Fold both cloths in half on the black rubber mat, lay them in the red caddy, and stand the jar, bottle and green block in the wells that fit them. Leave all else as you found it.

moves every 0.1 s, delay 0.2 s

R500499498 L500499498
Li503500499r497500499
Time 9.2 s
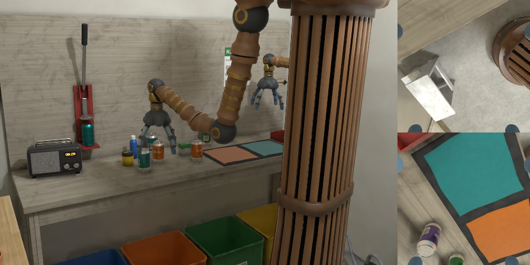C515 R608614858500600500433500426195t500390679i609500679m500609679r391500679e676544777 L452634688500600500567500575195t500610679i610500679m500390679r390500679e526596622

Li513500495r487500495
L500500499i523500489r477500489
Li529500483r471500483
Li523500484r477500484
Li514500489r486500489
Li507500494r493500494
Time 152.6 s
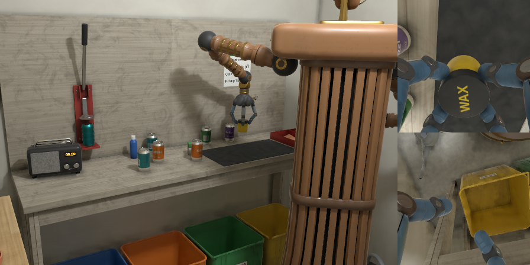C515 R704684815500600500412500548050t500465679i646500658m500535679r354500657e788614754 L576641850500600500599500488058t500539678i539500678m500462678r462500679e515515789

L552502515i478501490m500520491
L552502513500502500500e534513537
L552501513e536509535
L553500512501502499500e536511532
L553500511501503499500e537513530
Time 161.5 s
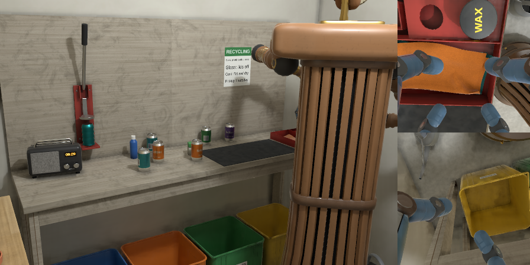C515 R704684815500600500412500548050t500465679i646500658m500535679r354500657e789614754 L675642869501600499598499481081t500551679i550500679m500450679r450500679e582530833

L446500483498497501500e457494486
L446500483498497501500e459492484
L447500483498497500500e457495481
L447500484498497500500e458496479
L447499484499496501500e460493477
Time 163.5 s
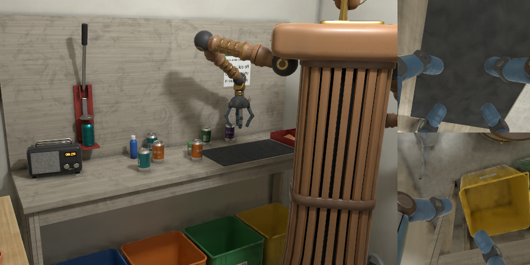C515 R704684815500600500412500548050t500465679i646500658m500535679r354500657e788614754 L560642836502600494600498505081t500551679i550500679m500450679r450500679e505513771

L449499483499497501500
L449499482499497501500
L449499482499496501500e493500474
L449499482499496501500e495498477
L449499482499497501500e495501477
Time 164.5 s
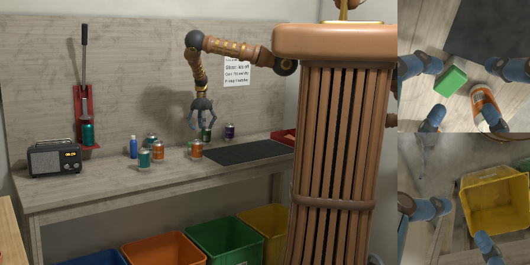C515 R704684815500600500412500548050t500465679i646500658m500535679r354500657e789614754 L499643816503599490598499518081t500551679i550500679m500450679r450500679e495514736

L493531496
L500527499
L502515500e500508509
L501504499500500501500e501500508
Le500502502
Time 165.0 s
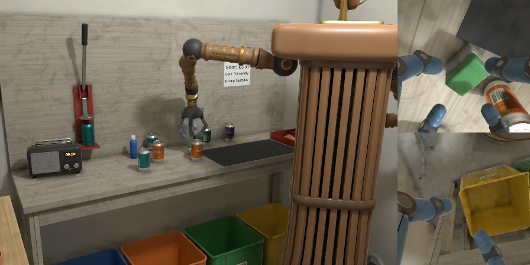C515 R704684815500600500412500548050t500465679i646500658m500535679r354500657e789614754 L491657814503599490598499520081t500551679i550500679m500450679r450500679e493524737

hold
hold
L501499499
hold
L502498499
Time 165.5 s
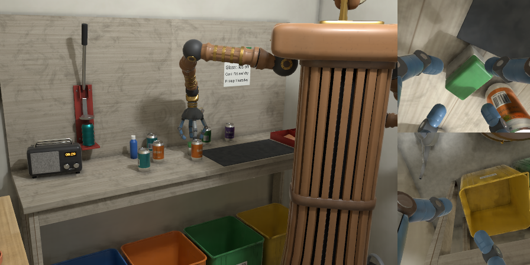C515 R704684815500600500412500548050t500465679i646500658m500535679r354500657e789614754 L491657814502599490598500520081t500551679i550500679m500450679r450500679e493524737

L503498499
hold
hold
hold
L501509497500501500500
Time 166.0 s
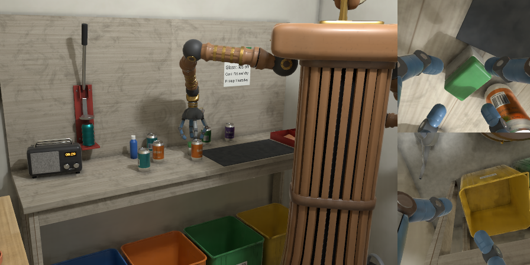C515 R704684815500600500412500548050t500465679i646500658m500535679r354500657e789614754 L492657814502599490598500520081t500551679i550500679m500450679r450500679e493524737

L502519496500503500500
L502522497e500514508
L501519498e500513507
L501510498
hold
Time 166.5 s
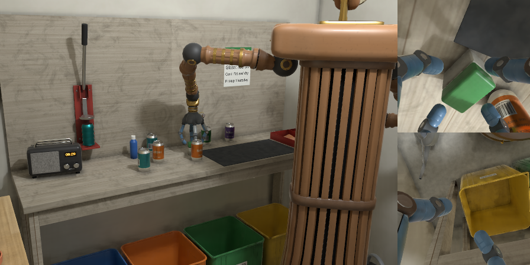C515 R704684815500600500412500548050t500465679i646500658m500535679r354500657e789614754 L492666813502599489598500518081t500551679i550500679m500450679r450500679e493530739

hold
hold
hold
hold
Lt500496500i495500500m500505500r506500500
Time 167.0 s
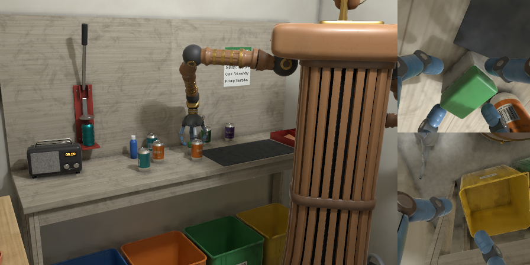C515 R704684815500600500412500548050t500465679i646500658m500535679r354500657e789614754 L492667813502599490598500518081t500551679i550500679m500450679r450500679e493530739

hold
Lt500496500i495500500
Lt500496500i495500500m500505500r506500500
Lt500496500i495500500m500505500r506500500
Lt500496500i495500500r506500500
Lt500499500i495500500m500501500r506500500
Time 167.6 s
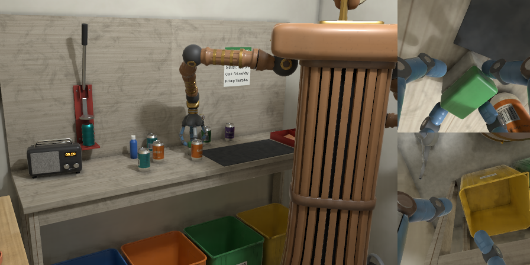C515 R704684815500600500412500548050t500465679i646500658m500535679r354500657e789614754 L492666813502599490598500518068t500544679i543500679m500456679r459500679e493530739

Lt500501500i495500500m500499500r506500500
Li495500500r501500500
Li495500500
Li495500500
Li494500500m500501500
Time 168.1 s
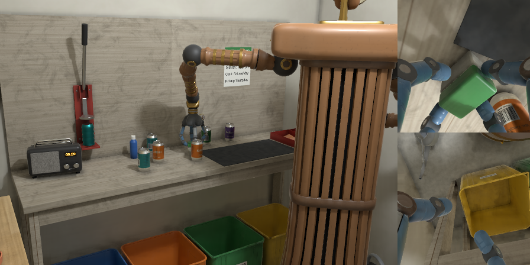C515 R704684815500600500412500548050t500465679i646500658m500535679r354500657e789614754 L492666813502599490598500518069t500545679i536500679m500456679r463500679e493530739

Li494500500
Li494500500
Li494500500
Li494500499
Li494500499
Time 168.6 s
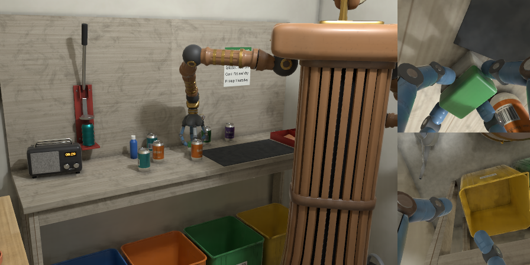C515 R704684815500600500412500548050t500465679i646500658m500535679r354500657e789614754 L492667813502599490598500518069t500545679i527500679m500456679r462500679e493530739

Li494500500
Lt500499500i499500499m500502499r503500499
Lt500493498i492500496m500511497r511500496
Lt500488496i484500490m500519493r520500492
Lt500485494i479499488m500523491r524500489
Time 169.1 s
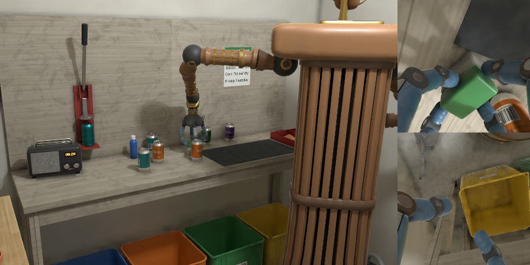C515 R704684815500600500412500548050t500465679i646500658m500535679r354500657e789614754 L492667813502599490598500518067t500544679i523501679m500457679r463500679e493530739

hold
hold
L500483501r522500490
L501467503
L509459506500502500500e503473502
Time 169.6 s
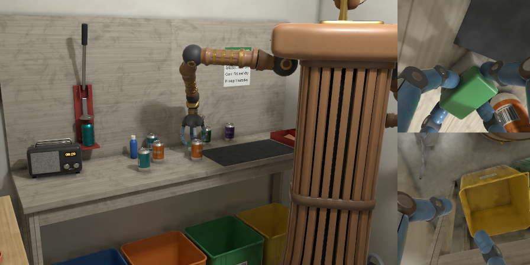C515 R704684815500600500412500548050t500465679i646500658m500535679r354500657e789614754 L492664813502599490598500518064t500542678i522501678m501459678r464500679e493529738

L521462509500504500500
L535475513500507500500
L547491514500509500500e505492522
L551499517500511500500
L552500519500512500500
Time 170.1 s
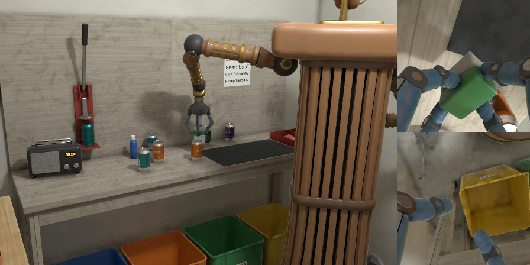C515 R704684815500600500412500548050t500465679i646500658m500535679r354500657e789614754 L506649819501600490600500508064t500542678i522501678m501459678r464500679e495517742

L551500521501513499500e507503532
L551501521501513499500e509505536
L551502521501513500500e511506538
L551502522500514500500e513509540
L550502523500514499500e515511541
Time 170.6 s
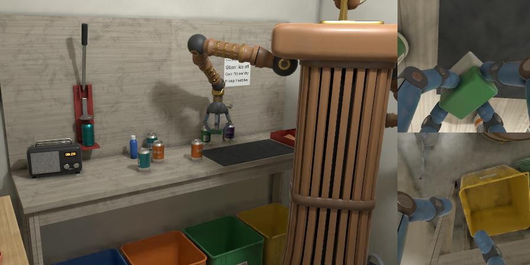C515 R704684815500600500412500548050t500465679i646500658m500535679r354500657e788614754 L534650831498600491599500483064t500542678i522501678m501459678r464500679e500518761

L550502523501514499500e518510542
L550501523501514500500
L550501523501513500500
L549500524501512500500e525509541
L549499524500512500500
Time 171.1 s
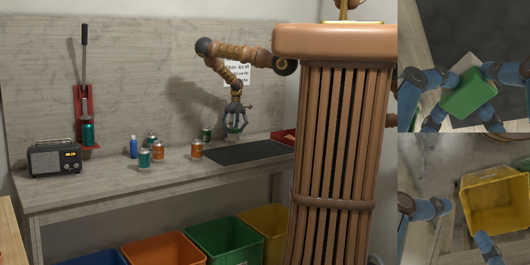C515 R704684815500600500412500548050t500465679i646500658m500535679r354500657e788614754 L561652845496600492591500458064t500542678i522501678m501459678r464500679e509523782

L550498525500512500500
L549498525500511500500e532511539
L548498526501510500500e535508538
L548497527501509500500
L548496527501509500500
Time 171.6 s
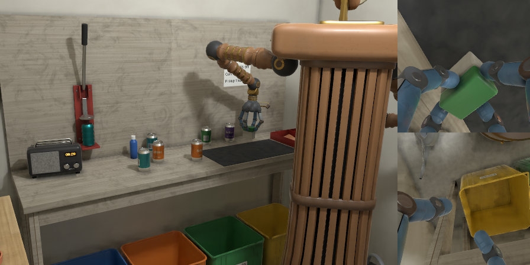C515 R704684815500600500412500548050t500465679i646500658m500535679r354500657e788614754 L588652859494600493579500439064t500542678i522501678m501459678r464500679e526528804

L548496527501509500500e539510532
L547495527500508500500m498522491e542509531
L547494528500507500500e544509529
L546494528501507500500
L545493529501506500500
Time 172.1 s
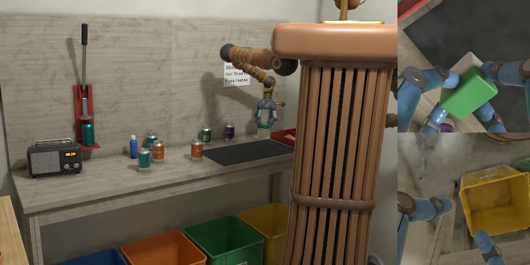C515 R704684815500600500412500548050t500465679i646500658m500535679r354500657e788614754 L614650875493600493569500427064t500542678i522500678m500459678r464500679e547532820

L545493529501506500500
L546493529501506500500e551510521
L545492530501505500500e555507520
L545491530501505500500
L545492529501505500500
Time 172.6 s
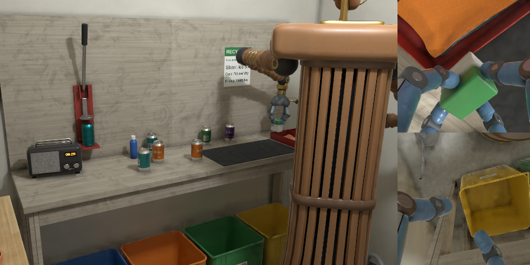C515 R704684815500600500412500548050t500465679i646500658m500535679r354500657e789614754 L636647890492599494561500421064t500542678i522500678m500459678r464500679e567536829

L544493529501505500500
L542495529501505500500
L539498526501505500500e567517503
L527509517e554518500
L512520507502502501500
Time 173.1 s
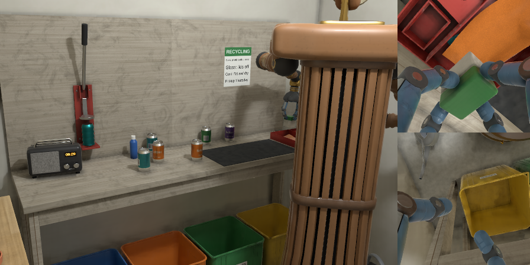C515 R704684815500600500412500548050t500465679i646500658m500535679r354500657e788614754 L663644909492599493552498415064t500542678i522500678m500459678r464500679e604545835

L501517502
hold
L498499499
hold
hold
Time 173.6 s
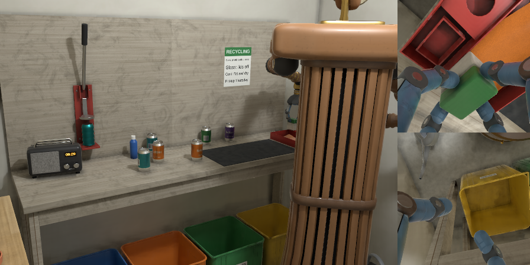C515 R704684815500600500412500548050t500465679i646500658m500535679r354500657e789614754 L666651911491599494551500414064t500542678i522500678m500459678r464500679e612549835

B505494500
B514483500
B522475501
B523473500
B517479499
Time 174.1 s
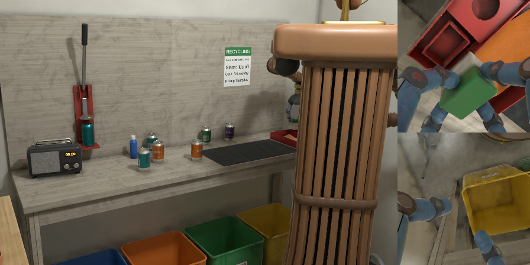C515 R710684819500600500412500548050t500465679i646500658m500535679r354500657e795614759 L672650915491600495551500414064t500542678i522500678m500459678r464500679e619550839

hold
Li481499490m499522491
hold
hold
hold
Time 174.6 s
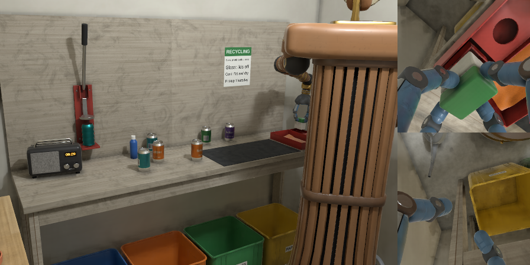C515 R716683822500600500412500548050t500465679i646500658m500535679r354500657e801614762 L679650919491599495551501414064t500542678i522500678m500459678r464500679e623548843

hold
hold
hold
hold
hold
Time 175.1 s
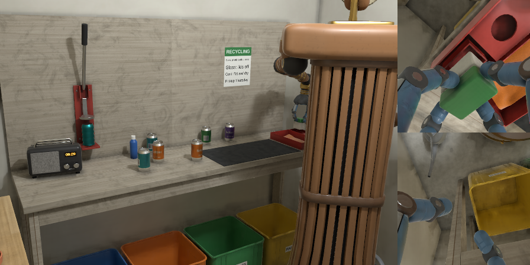C515 R718684823500600500412500548050t500465679i646500658m500535679r354500657e801614762 L680651919491599495551500414064t500542678i522500678m500459678r464500679e625549842

L496503497
L497508498
L498509498500499500500
L498507498
L498504497
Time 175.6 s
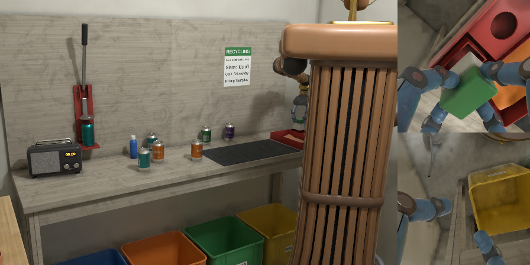C515 R717684823500600500412500548050t500465679i646500658m500535679r354500657e801614762 L678653919491599495551500414064t500542678i522500678m500459678r464500679e624551842

hold
hold
hold
hold
hold
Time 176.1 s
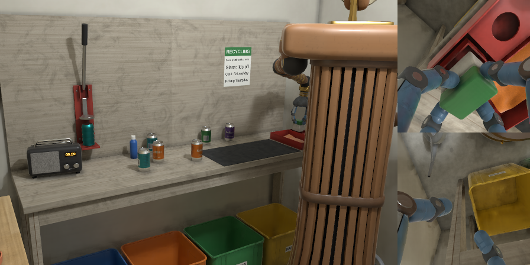C515 R717684823500600500412500548050t500465679i646500658m500535679r354500657e801614762 L678655918491599495552500414064t500542678i522500678m500459678r464500679e624552842

L500500499
L501502499
L502503499
L502503499
L501503498
L500504498
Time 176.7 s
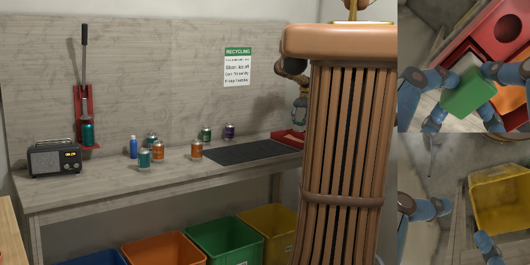C515 R717684823500600500412500548050t500465679i646500658m500535679r354500657e801614762 L679657919491599495552500414064t500542678i522500678m500459678r464500679e626553842

L499504499
L499504499
L499504498
L499504498
L499504498
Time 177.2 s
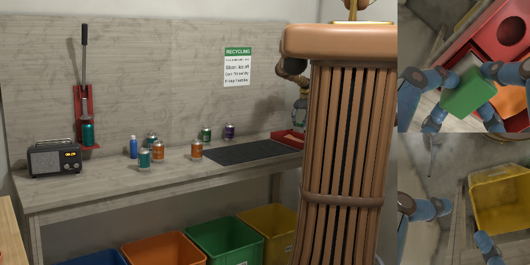C515 R717684823500600500412500548050t500465679i646500658m500535679r354500657e801614762 L679660919491599495552500414064t500542678i522500678m500459678r464500679e628556841

L499504498
L499504498
L499504498
L499504498
L499504498
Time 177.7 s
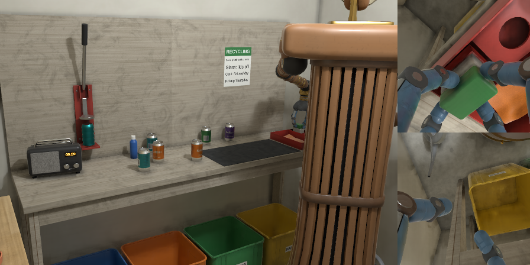C515 R717684823500600500412500548050t500465679i646500658m500535679r354500657e801614762 L679663919491599495552500414064t500542678i522500678m500459678r464500679e629558841

L499505498
L499504498
hold
hold
hold
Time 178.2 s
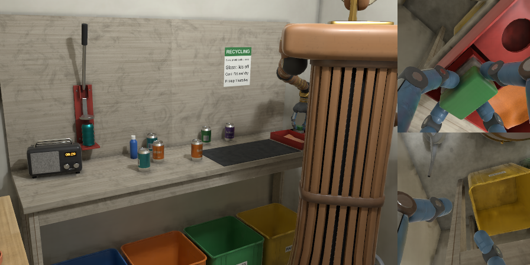C515 R717684823500600500412500548050t500465679i646500658m500535679r354500657e801614762 L679665919491599495552500414064t500542678i522500678m500459678r464500679e630560840

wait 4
Lt501492497i489500494m500514495r513501495
L499498498t500499499i498500499m500503499r502500499
Lt500501500i501500500m500499500r499500500
Lt500501500i501500500m500498500r499500500
Lt500501500i502500500m500498500r499500500
Lt500502500i502500500m500498500r498500500
Lt500508500i511500500m500493500r489500500
Lt500509500i518499500m500492500r488500499
Lt500506500i522499500m500495500
Lt500501500i517499500m500499500r496500500
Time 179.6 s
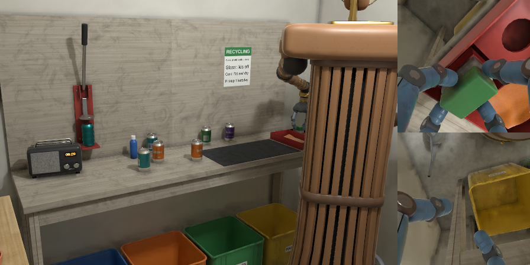C515 R717684823500600500412500548050t500465679i646500658m500535679r354500657e801614762 L679665919491599495552500414077t500549678i529501678m500453679r457501679e630560840

Lt500497500
hold
L498498497
hold
L499498498
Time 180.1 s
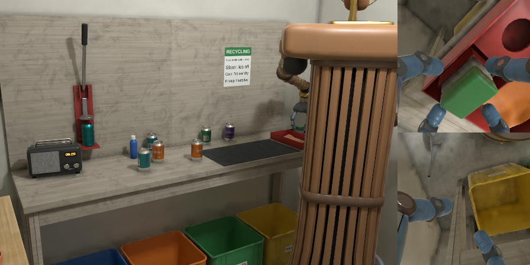C515 R717684823500600500412500548050t500465679i646500658m500535679r354500657e801614762 L679665919491599495552500414081t500551678i549500678m500450679r450501679e630559840

hold
hold
hold
L499483498
L498467498e496480505
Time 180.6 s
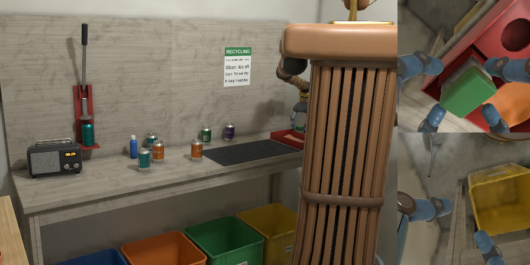C515 R717684823500600500412500548050t500465679i646500658m500535679r354500657e801614762 L679665919491599495552500414081t500550678i549500678m500450679r450501679e630559840

L498457499
L497455497
L489458492499499500500
L478464487500498500500e469475503
L465478479500496500500e455478500
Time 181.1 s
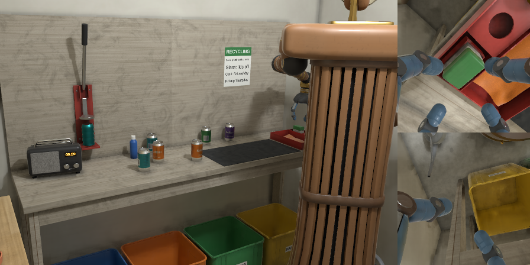C515 R717684823500600500412500548050t500465679i646500658m500535679r354500657e801614762 L678644917491599495552501415080t500550678i549500678m500450679r450501679e619545843

Re499501503 L455491473500496499500e447484496
L451498471499496499500e444489491
L451499471499495499500e448491489
L452501471499495500500e451492486
L452500471499495500500e455492485
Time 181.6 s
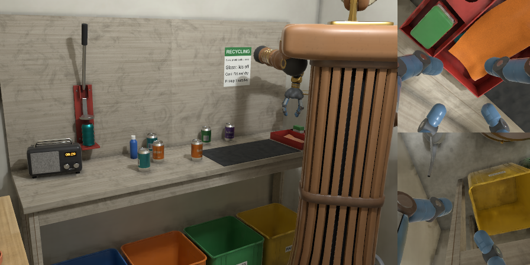C515 R717684823500600500412500548050t500465679i646500658m500535679r354500657e801614762 L655638904492600496558502419080t500550678i550500678m500450679r450501679e588533839

L452499471500495500500e456493483
L452499471500495500500e456493480
L452500471499496499500e458493478
L452500471499496499500e461493477
L453500471500495500500
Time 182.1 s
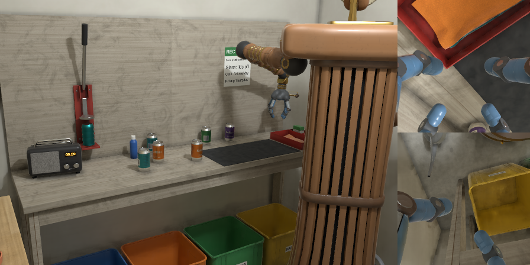C515 R717684823500600500412500548050t500465679i646500658m500535679r354500657e801614762 L629638889493600497565502424080t500550678i550500678m500450679r450501679e561526828

L454499471500495500500
L454499471500496500500e465493471
L453499472500496500500e468491470
L453499472500495500500e469492468
L453499472500495499500e470496467
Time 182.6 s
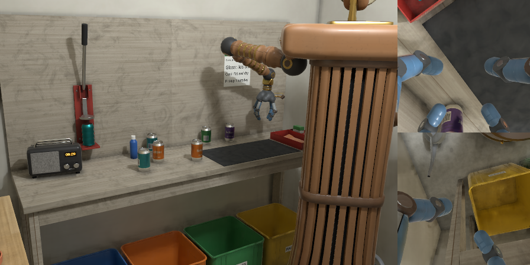C515 R716684823500600500412500548050t500465679i646500658m500535679r354500657e801614762 L602639874493600497571503430080t500550678i550500678m500450679r450501679e540521811

L453499472500496500500e472496466
L453499472500496500500e475494465
L453499473500495500500e477496465
L453498474500495500500e478495463
L453499474500496500500e481495464
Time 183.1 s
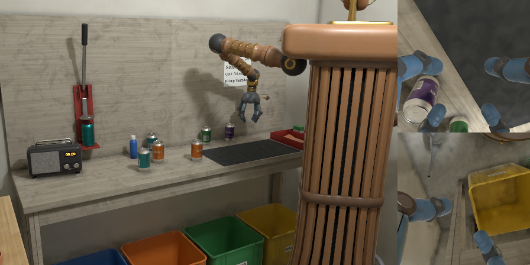C515 R716684823500600500412500548050t500465679i646500658m500535679r354500657e801614762 L576639859495600498577503436080t500550678i550500678m500450679r450501679e523517789

L452499474500496500500e482496462
L452499475500495500500e484497463
L452499475500495500500e486497463
L452499475500496500500e488498464
L452499475500496500500e490499465
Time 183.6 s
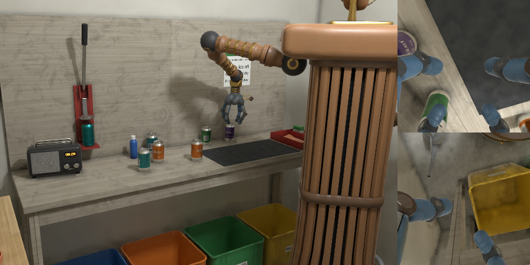C515 R716684823500600500412500548050t500465679i646500658m500535679r354500657e801614762 L549639846496600498582502443080t500550678i550500678m500450679r450501679e513514767

L452499476500495500500e492499468
L452499477501495500500e493500468
L451499477501496500500e494502470
L451499477500496500500e495503472
L451498478500495500500e496505474
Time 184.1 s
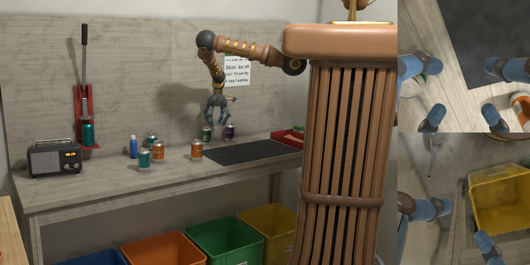C515 R716684823500600500412500548050t500465679i646500658m500535679r354500657e801614762 L524639835497600498586502449080t500550678i550500678m500450679r450501679e509513751

L451499478500495500500e497505477
L451499479501496500500e498505480
L450499479501496500500
L450499479500495500500
L450498479500495500500e498510488
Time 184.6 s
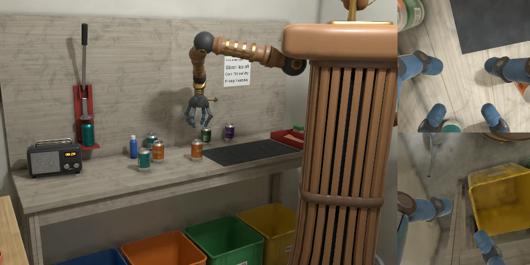C515 R716684823500600500412500548050t500465679i646500658m500535679r354500657e801614762 L493639822498600499590501457080t500550678i550500678m500450679r450501679e506516733

L450499479501496501500e498510491
L451499479501496501500e498512492
L451499479500495500500e498514497
L450498479500495500500e498514500
L450499479501496501500e498516500
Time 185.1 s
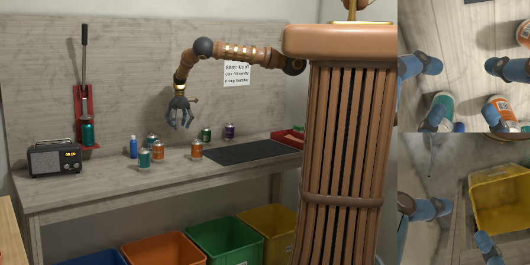C515 R716684823500600500412500548050t500465679i646500658m500535679r354500657e801614762 L468639812499600499594500465080t500550678i550500678m500450679r450501679e506521727

L450499479501496501500e498517504
L451499479500495501500
L453498481500496501500
L462499484500497501500
L473499488500497501500
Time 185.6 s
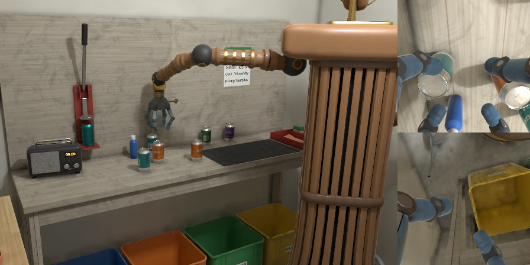C515 R716684823500600500412500548050t500465679i646500658m500535679r354500657e801614762 L437639800501600500596499473080t500550678i550500678m500450679r450501679e504532729

L486498493
hold
hold
hold
hold
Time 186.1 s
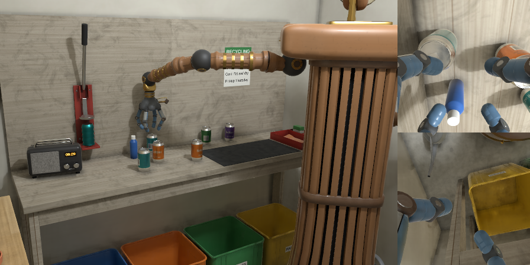C515 R716684823500600500412500548050t500465679i646500658m500535679r354500657e801614762 L430639797500600500597500476080t500550678i550500678m500450679r450501679e504536731

hold
L502500500
L503500501
hold
hold
hold
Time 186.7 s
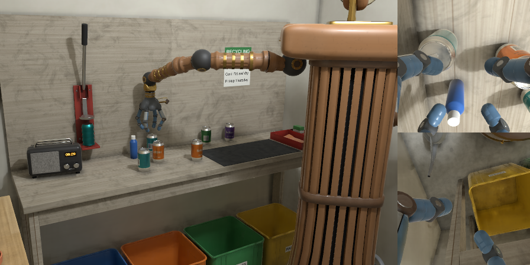C515 R716684823500600500412500548050t500465679i646500658m500535679r354500657e801614762 L430639798500600500597500476080t500550678i550500678m500450679r450501679e504536731

B498502499
B491510499
B481521500
B473531500
B469536500
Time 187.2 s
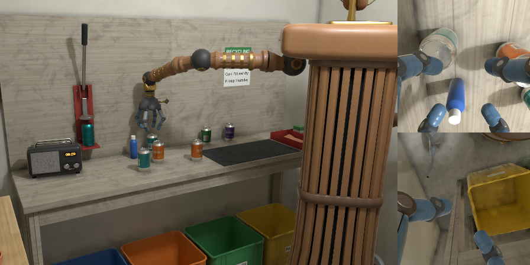C515 R714684821499600500412500548050t500465679i646500658m500535679r354500657e800614760 L428638797499600499597500476080t500550678i550500678m500450679r450501679e502536730

B470534500
B477525500
B489513499
L509492504
hold
